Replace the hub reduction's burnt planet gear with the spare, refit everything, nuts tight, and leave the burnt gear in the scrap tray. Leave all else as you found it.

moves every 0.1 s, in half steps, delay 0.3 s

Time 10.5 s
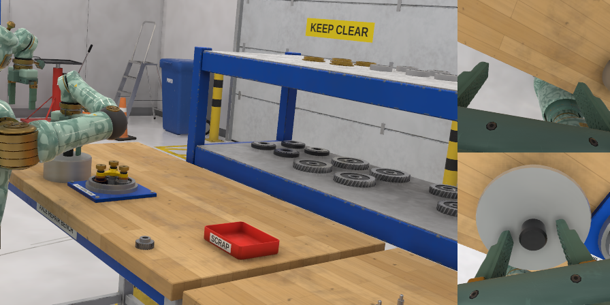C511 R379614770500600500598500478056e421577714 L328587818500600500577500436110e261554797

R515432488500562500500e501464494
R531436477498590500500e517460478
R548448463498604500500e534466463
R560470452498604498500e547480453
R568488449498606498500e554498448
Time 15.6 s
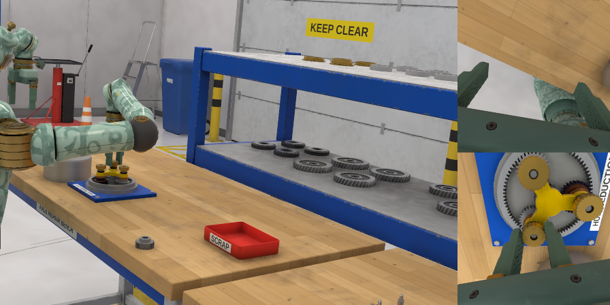C511 R419615749500600500453500412028e445576684 L328587818500600500577500436110e261555797

R496498498502382500500
R496498498502382500500
R498498498502382500500
R498498498500384500500
R498496498500382500500
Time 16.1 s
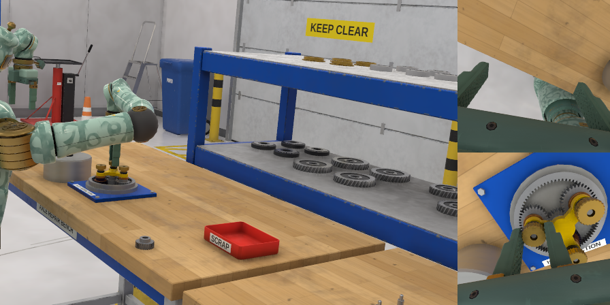C511 R418615749500600500559500419028e445569682 L328587818500600500577500436110e261555797

R498496498500382500500
R498496496500384500500e498492498
R498496496500384500500
R500496496500382502500
R500496498500382502500
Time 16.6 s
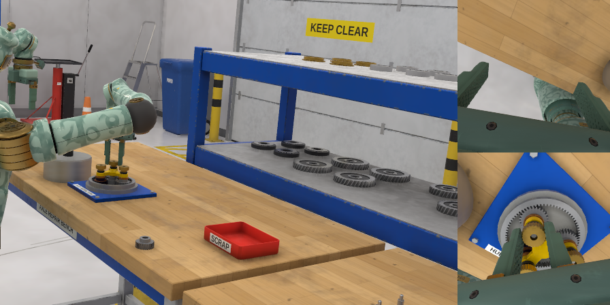C511 R418615749500600500596500529028e444565682 L328587818500600500577500436110e261554797

R500496498500384500500
R500496498500384500500
R500496498500382500500
R502496498500382500500
R502496498500384500500
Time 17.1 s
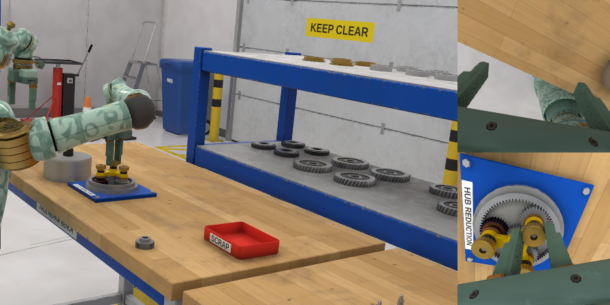C511 R418615749500600500516500599028e443561681 L328587818500600500577500436110e261554797

R502496498502408500500
R502496500502458500500
R502496500500490500510
hold
hold
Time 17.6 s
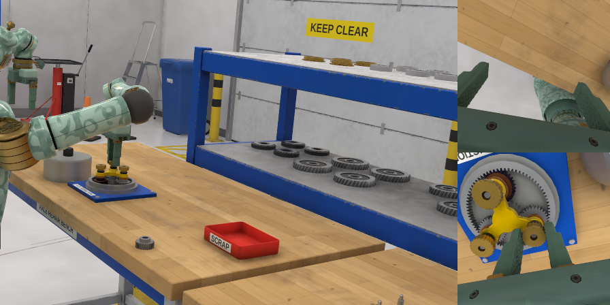C511 R418615749500600500435500576028e442559681 L327587818500600500577500436110e261554797

hold
R498500498500528500500
R498500498500574500500
R498500498500606500500
R500498500500616500500
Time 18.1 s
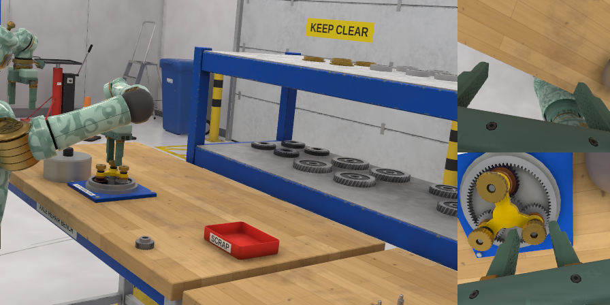C511 R418615749500600500442500581038e442559681 L328587818500600500577500436110e261554797

R500498500500618500500
R498500498500618500500
R498500498500616500500
R500498500500616500500
R500498500500618500500
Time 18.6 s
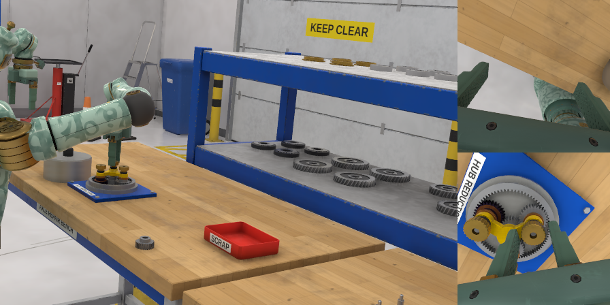C511 R418615749500600500544500590038e443562681 L328587818500600500577500436110e261554797

R500500498498616500500
R498500498498616500500e506524503
R498500500500616500500
R498500500500616500500
R500498498498618498500
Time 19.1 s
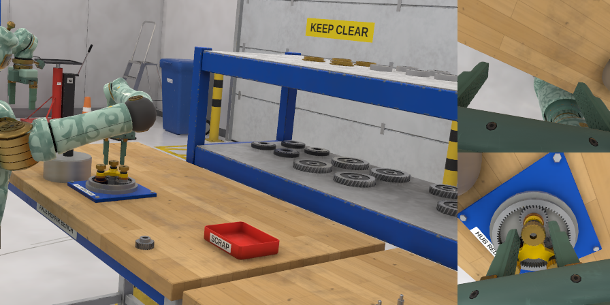C511 R418615749500600500599501511038e444566682 L328587818500600500577500436110e261554797

R498498498498618500500
R498498500500616500500
R500500498500616500500
R500500498498616500500
R498500498498616500500
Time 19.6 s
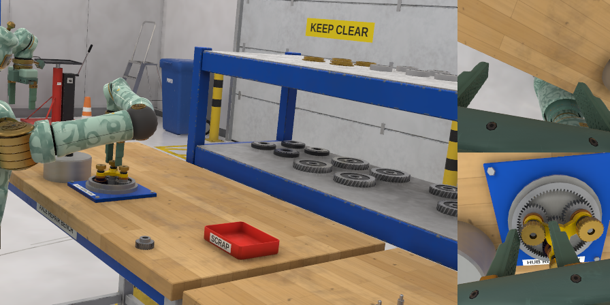C511 R418615749500600500544500410038e445571683 L328587818500600500577500436110e261555797

R498500500498618498500
R500500500498618500500
R500500500500618500500
R500500498500590500462
R498498498500544500500
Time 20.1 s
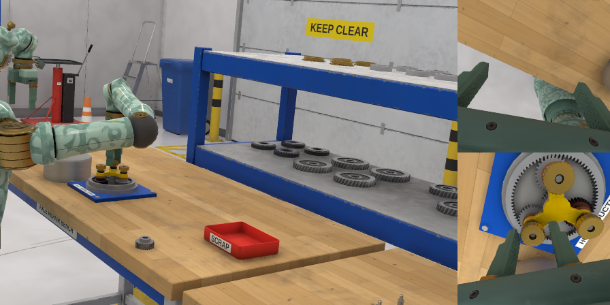C511 R418615749500600500438500421038e445577684 L328587818500600500577500436110e261555797

hold
hold
R498498498500472500500
R498498498500424500500
R498496498500392500500e501482494
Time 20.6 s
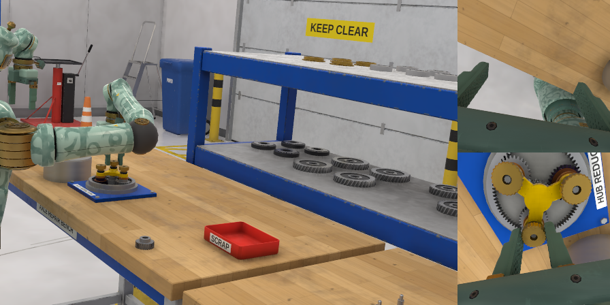C511 R418615749500600500411500454028e445579684 L328587818500600500577500436110e261555797

R498496498500384500500
R498496498502380500500
R498496498502382500500
R498496498502382500500
R498496498502382500500
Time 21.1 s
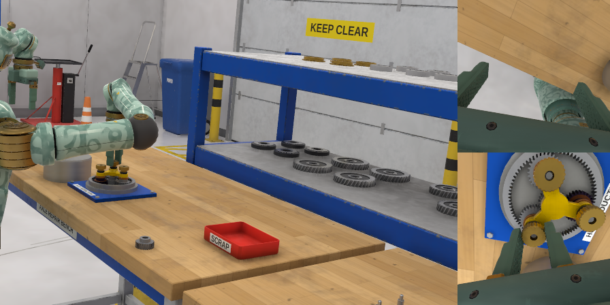C511 R419615749500600500474500404028e445574683 L328587818500600500577500436110e261555797

R498496498502380500500
R498496498502380500500
R498496498502382500500
R498496498502384500500
R498496498502382500500
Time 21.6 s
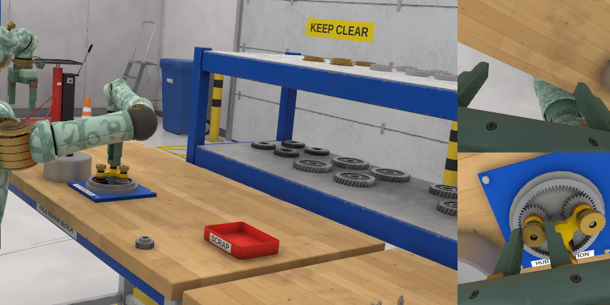C511 R418615749500600500582500443028e444568682 L328587818500600500577500436110e261555797

R498496498500382502500
R500496498500380502500
R500496498500382500500
R500496498500384500500
R500496498500382500500
